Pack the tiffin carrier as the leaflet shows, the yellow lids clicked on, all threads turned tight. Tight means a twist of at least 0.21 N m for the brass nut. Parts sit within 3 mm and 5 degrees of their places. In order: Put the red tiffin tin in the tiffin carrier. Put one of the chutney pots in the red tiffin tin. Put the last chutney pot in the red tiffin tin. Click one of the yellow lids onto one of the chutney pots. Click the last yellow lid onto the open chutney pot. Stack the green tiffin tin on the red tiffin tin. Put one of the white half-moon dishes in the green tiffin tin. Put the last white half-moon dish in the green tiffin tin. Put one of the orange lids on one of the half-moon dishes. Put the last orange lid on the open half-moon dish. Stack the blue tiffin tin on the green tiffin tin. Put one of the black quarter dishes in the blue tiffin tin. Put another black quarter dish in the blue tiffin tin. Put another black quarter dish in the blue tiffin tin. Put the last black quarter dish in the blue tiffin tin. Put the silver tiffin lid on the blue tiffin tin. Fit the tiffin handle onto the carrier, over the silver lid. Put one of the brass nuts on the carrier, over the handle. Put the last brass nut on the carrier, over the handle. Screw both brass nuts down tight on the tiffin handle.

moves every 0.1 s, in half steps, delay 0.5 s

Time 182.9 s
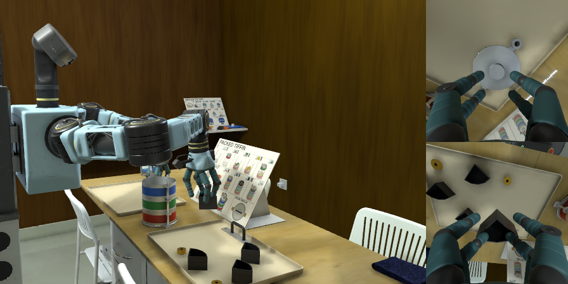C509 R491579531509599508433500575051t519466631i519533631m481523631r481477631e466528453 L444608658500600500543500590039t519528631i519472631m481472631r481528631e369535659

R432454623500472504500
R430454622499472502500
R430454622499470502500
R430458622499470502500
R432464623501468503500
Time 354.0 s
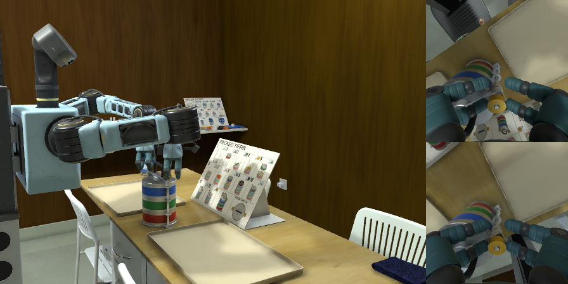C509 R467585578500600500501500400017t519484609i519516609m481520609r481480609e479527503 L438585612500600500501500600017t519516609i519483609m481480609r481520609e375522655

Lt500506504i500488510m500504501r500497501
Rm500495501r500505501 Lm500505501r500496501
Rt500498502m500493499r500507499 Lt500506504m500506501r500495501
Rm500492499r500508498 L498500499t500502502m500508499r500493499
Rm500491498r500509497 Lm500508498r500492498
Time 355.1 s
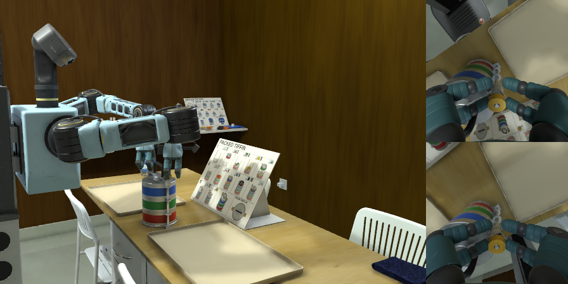C509 R467584578500600500501500400012t519486609i519514609m481518612r481482612e479527503 L438585612500600500501500600012t519514609i519486609m481482612r481518612e375522655

R498504499500506500500m500487492r500514492 L497502501500506500500m500513492
R497504496500514500500r500515491 L497502501500512500500r500486492
R498502495500524500500m500486491 L498502504499522502500m500514491r500486491
R498502495498530499500r500516490 L498502504499530502500m500514490r500485490
R496502494498534499500m500485490 L499502506499536502500m500515490
R496502494501536498500r500517489e499492497 L499502506500536500500m500515489r500484489
R497502492501538498500m500484489r500517488 L500502504500538500500m500516489
R496502494500538500500r500518488 L500502504500538500500m500516488r500483488
R496504494500538500500m500483488r500518487 L500502504500538500500m500517488
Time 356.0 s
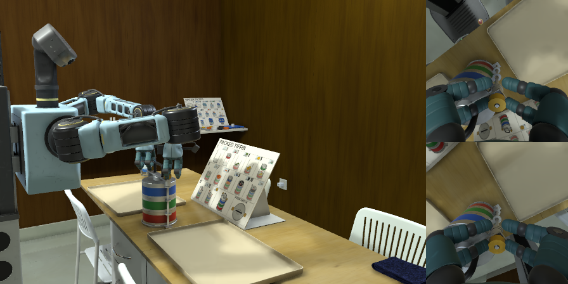C509 R467584578499600500492500400012t519486609i519514609m481518611r481482611e479527502 L438585612500600500509500600012t519514609i519486609m481482612r481518612e375522655

R496504494500538500500m500483487r500519486 L500502504502536501500m500517487r500482487
R495502493500538500500m500482487 L500502504502536501500m500518487
R495502493500538500500m500482486 L502502505502538501500m500518486r500481486
R495502493500538500500m500481486r500520485 L502502505500538500500m500518485r500481485
R496502496500530500500 L501502503500532500500m500519485r500480485
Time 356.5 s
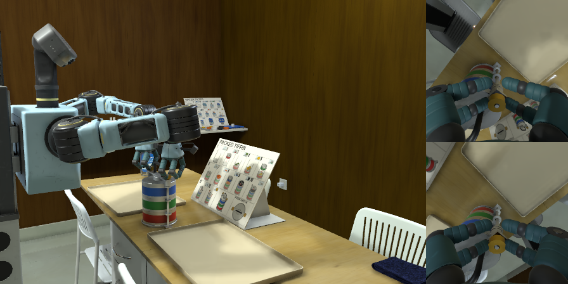C509 R466585577500600500465500406012t519486609i519514609m481518611r481482611e479526501 L438585614500600499537501593012t519514609i519486609m481482611r481518611e374523655

R497502496498520499500m500481485r500521484 Lm500519484r500480484
Rm500480484r500521483 Lm500520484
Rr500522483 Lr500479483
Rm500479483r500522482 Lm500521483
R498502499 Lr500478482
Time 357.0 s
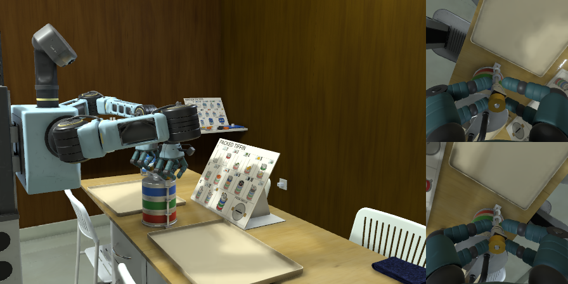C509 R466585576500600501442501418012t519486609i519514609m481518611r481482611e479526500 L439585615500600500559500581012t519514609i519486609m481482611r481518611e374524656

R498502499500502500500t500496500i500504500m500481483r500520482 L498500499500504500500t500504500i500497500m500518483r500481483
R496502498500512500500m500482483r500519482 L500500500500514500500
R496502496500524500500t500497500 L501500503500524500500t500503500i500497500
R494500495500532500500 L501500503500532500500m500518483r500482483
R494500495500536500500m500481484 L501500503500536500500r500482483
R494500495500536500500 L504498502500536500500
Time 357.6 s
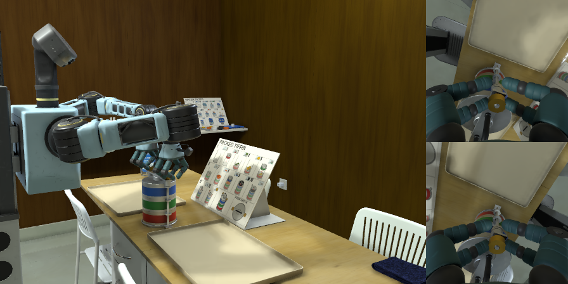C509 R466585576500600500439500421016t519484609i519516609m481518610r481483610e479526500 L439585615500600500562500578015t519516609i519485609m481482610r481517610e375524656

R494500495500536500500 L504498502500534500500
R494500495500526500500 L502498501501526498500
Lm500519484
hold
L498498499500502500500
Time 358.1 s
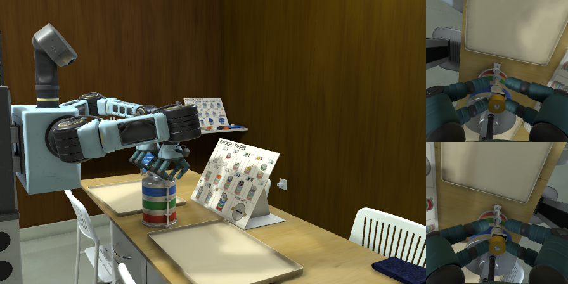C509 R465585575500600500423500436020t519482609i519518609m481518609r481483609e479525500 L440585616499600500578501562019t519518609i519483609m481482609r481517609e375525656

hold
hold
R496498498500508500500 L498498499500508500500
R495498497500522500500 L502498501500522500500e504496497
R493500496500536500500 L504498502500536500500
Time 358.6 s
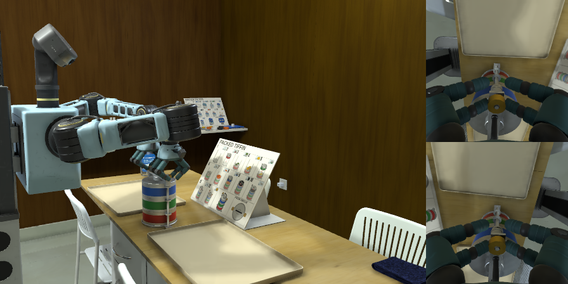C509 R465585574500600500418500443020t519482609i519518609m481518609r481483609e479525499 L440585616500600500583500556019t519518609i519483609m481482609r481517609e375525656

R491500496501544498500r500518483e498490499 L504498502500544500500r500482485
R491500496501546498500 L506498501500546500500
R491500496500546500500 L506498501500546500500
R491498496500546500500 L506498501500546500500
R491498496500546500500m500481485r500519484 L506498501500546500500m500520484
R490498497500546500500 L505498498500546500500
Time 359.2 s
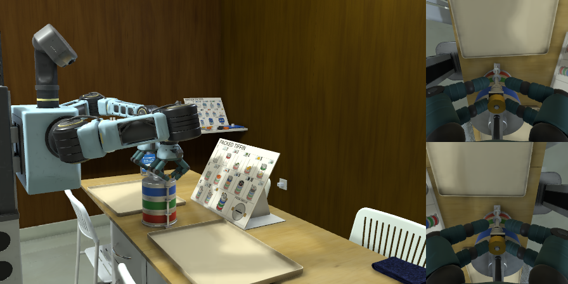C509 R464585574500600500410500457020t519482609i519518609m481518609r481483609e479525499 L441585616500600500591500542019t519518609i519483609m481482609r481517609e375525655

R490498497500546500500 L505498498498546499500
R492498498500538500500 L505498498498538499500
Lr500482485
R496500498502512501500 L501498498501512498500
hold
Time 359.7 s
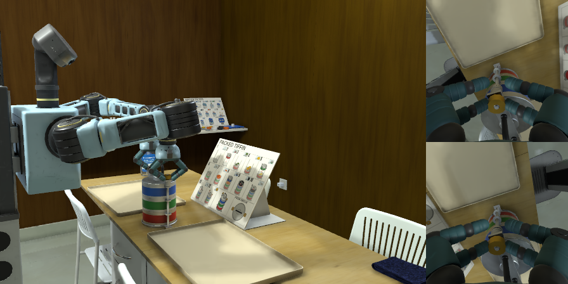C509 R462585574500600500401500488020t519482609i519518609m481517609r481482609e478523499 L442585617499600500599501511019t519518609i519483609m481482609r481517609e377526655

hold
hold
R498498499500494500500t500492501i500508501m500488490r500513489 L498498499500494500500t500508501i500492501m500513488r500489489
R501498498500488500500m500490491r500512490 L496498498500488500500m500512489r500491490
R501498498500482500500m500491491r500511490 L496498500500482500500i500493501m500511490r500492491
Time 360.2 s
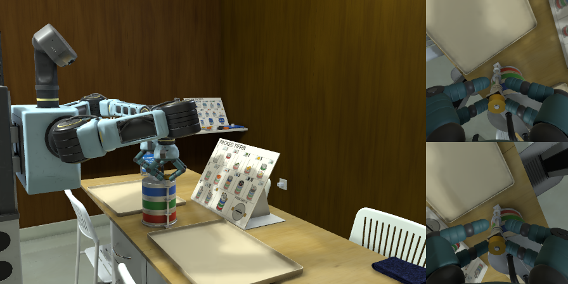C509 R462585574500600500400500504020t519482609i519518609m481518609r481482609e478523499 L443585617500600500600500494019t519518609i519483609m481482609r481518609e377526655

R503498499501480498500i500503501m500492493r500510492 L496498500500480500500m500510491r500493492
R501498498501478498500m500493494r500508493 L496496498500478500500m500508492r500494494
R501498498501480498500m500494494r500507494 L496496498500478500500m500507494r500495495
R501498498500486500500m500495495r500506495 L496496498m500506495r500496497
Rm500496497r500505496 Lm500505496r500497498
Rm500498498r500503497 L498496499500496500500m500504497r500498499
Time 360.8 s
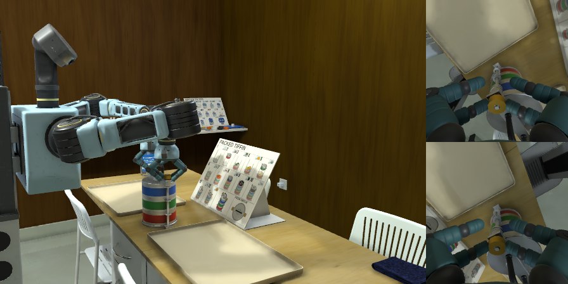C509 R462585574500600500400500495035t519475610i519525610m481518608r481482607e478524499 L443586617500600500600500503034t519525610i519475610m481482607r481519607e377526655

R498496499m500499499r500502498 Lm500502498r500499500
Rm500500499r500501498 L498496499m500501499r500500501
Rm500501500r500500499 Lm500500499r500501501
Rm500501501r500499500 Lm500499500r500502501
Rm500502501r500498501 Lm500498501r500503502
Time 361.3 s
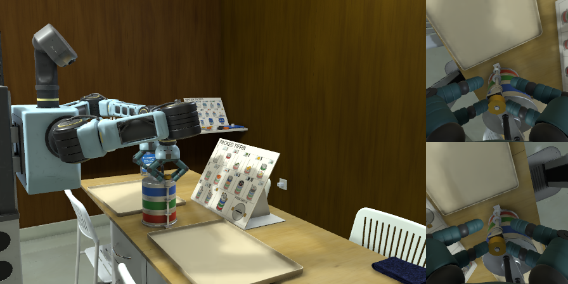C509 R463585574500600500401500486035t519474610i519526610m481519607r481481607e479524499 L442585617500600500599500512035t519525610i519474610m481481607r481519606e376526655

Rm500503502r500497502 Lm500498501r500504502
Rm500504502r500496502 Lm500497502r500504502
Rm500504502r500496503 Lm500496502
Lm500496502r500502501
Rr500498501
hold
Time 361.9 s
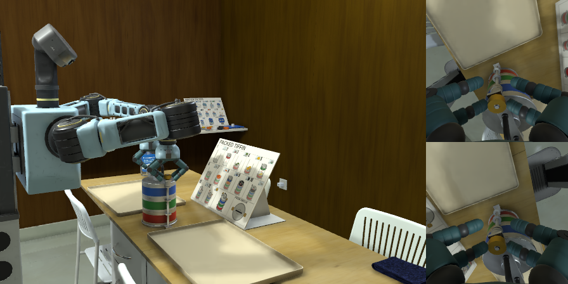C509 R463585574500600500401500486035t519474610i519526610m481522608r481479607e479524499 L442585617500600500599500513035t519525610i519474610m481479608r481522609e376526655

Rr500499500
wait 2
R499496497 L498496499
R500478496 L497478501
R502458492 L494458504
R504440479 L487440513
R510432462 L473432527e468472506
R519440431 L451438549
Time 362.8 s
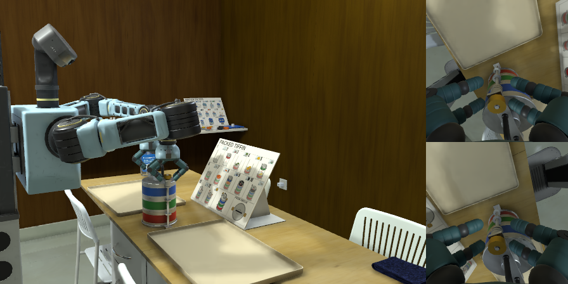C509 R463585574500600500401500486035t519474610i519526610m481525610r481474610e479524499 L442585617500600500599500513035t519525610i519474610m481474610r481525610e376526655

R526452403 L430450568
R529464383 L415464581
R529470378498500499500e478504382 L413470584
R525476396 L423478573
R518482419 L441482555
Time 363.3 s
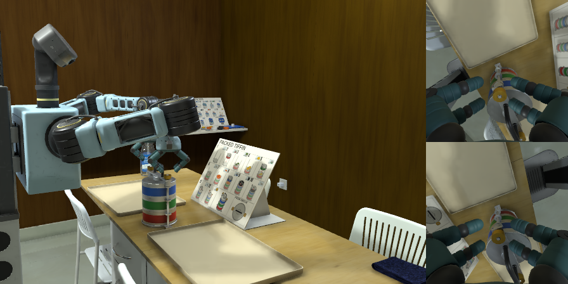C509 R465574568500600501401500486035t519474610i519526610m481525610r481474610e478520492 L439574621500600500599500513035t519525610i519474610m481474610r481525610e371522657

R512490450 L463490533
L482496518
hold
hold
hold
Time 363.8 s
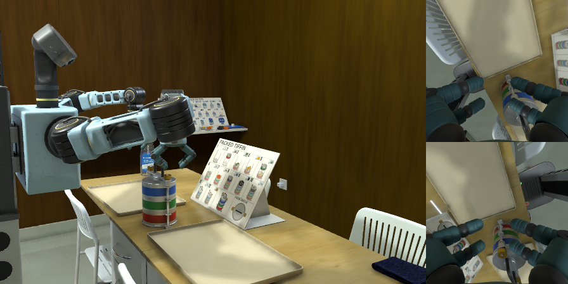C509 R470568545500600501401500486035t519474610i519526610m481525610r481474610e474521470 L422568637501600500599499513035t519525610i519474610m481474610r481525610e351524661

hold
hold
hold
hold
hold
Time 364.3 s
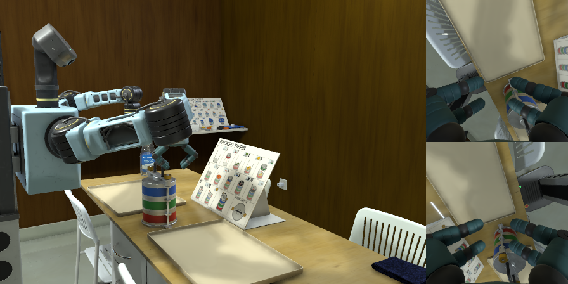C509 R471568544500600500401500486035t519474610i519526610m481525610r481474610e473522468 L421568639500600500599500513035t519525610i519474610m481474610r481525610e348525661

hold
hold
hold
hold
hold
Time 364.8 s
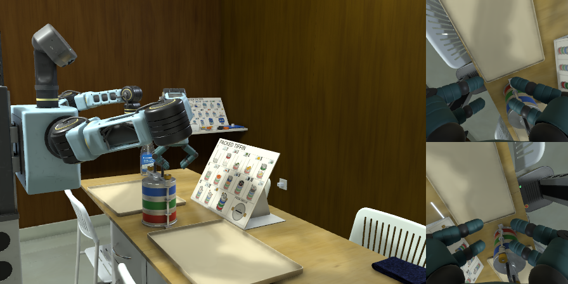C509 R471568544500600500401500486035t519474610i519526610m481525610r481474610e473522468 L421568639500600500599500513035t519525610i519474610m481474610r481525610e349525661

hold
hold
hold
hold
hold
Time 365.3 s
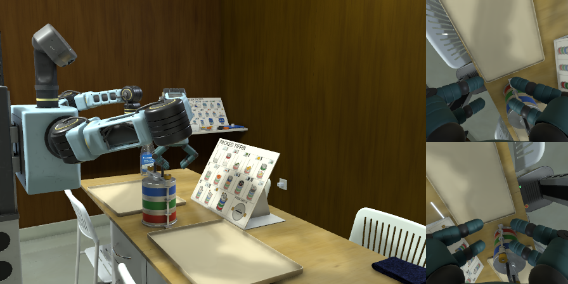C509 R471568544500600500401500486035t519474610i519526610m481525610r481474610e473522468 L421568639500600500599500513035t519525610i519474610m481474610r481525610e349525661

done
